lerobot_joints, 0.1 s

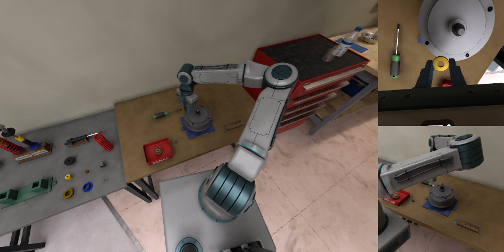R joints 49 70 82 111 -73 75 -63, 533 28 172, 0 1 -100, -85 -53 -1, 28. Torso joints 597. Base. Head -12 55. Camera -7 134 797, 55 -12 -82, -22 -98 0
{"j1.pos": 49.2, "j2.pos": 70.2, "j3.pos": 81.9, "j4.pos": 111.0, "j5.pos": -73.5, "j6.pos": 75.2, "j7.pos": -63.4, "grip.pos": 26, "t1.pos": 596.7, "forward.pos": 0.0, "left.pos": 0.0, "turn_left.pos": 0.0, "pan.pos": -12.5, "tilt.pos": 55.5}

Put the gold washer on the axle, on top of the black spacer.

{"j1.pos": 54.4, "j2.pos": 69.3, "j3.pos": 83.5, "j4.pos": 112.0, "j5.pos": -72.3, "j6.pos": 76.4, "j7.pos": -67.5, "grip.pos": 0, "t1.pos": 597.5, "forward.pos": 0.0, "left.pos": 0.0, "turn_left.pos": 0.0, "pan.pos": -12.4, "tilt.pos": 55.5}
